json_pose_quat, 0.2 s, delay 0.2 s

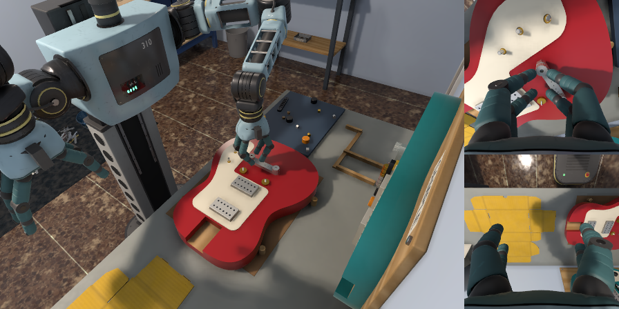R 354 -361 321, 0 0 -100, 0 100 0, 112, tips 19 -66 131, 19 66 131, -19 66 131, -19 -66 131. L 434 70 83, 7 -4 -100, 53 85 0, 14, tips 19 15 131, 19 -15 131, -19 -15 131, -19 15 131. Base. Camera 776 -415 684, -47 53 -71, 80 60 -7
{"right": {"position": [0.354, -0.361, 0.321], "rotation": [0.001, 0.000, -1.000, -0.001], "gripper": 0.112, "thumb": [0.019, -0.066, 0.131], "index": [0.019, 0.066, 0.131], "middle": [-0.019, 0.066, 0.131], "ring": [-0.019, -0.066, 0.131]}, "left": {"position": [0.434, 0.070, 0.083], "rotation": [0.040, 0.277, 0.960, -0.011], "gripper": 0.014, "thumb": [0.019, 0.015, 0.131], "index": [0.019, -0.015, 0.131], "middle": [-0.019, -0.015, 0.131], "ring": [-0.019, 0.015, 0.131]}, "base": [0.000, 0.000, 0.000]}

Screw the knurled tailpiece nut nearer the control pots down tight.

{"right": {"rotation": [0.001, 0.000, -1.000, 0.000]}, "left": {"position": [0.435, 0.071, 0.082], "rotation": [0.040, 0.252, 0.967, -0.010], "gripper": 0.012, "thumb": [0.019, 0.013, 0.131], "index": [0.019, -0.013, 0.131], "middle": [-0.019, -0.012, 0.131], "ring": [-0.019, 0.013, 0.131]}}
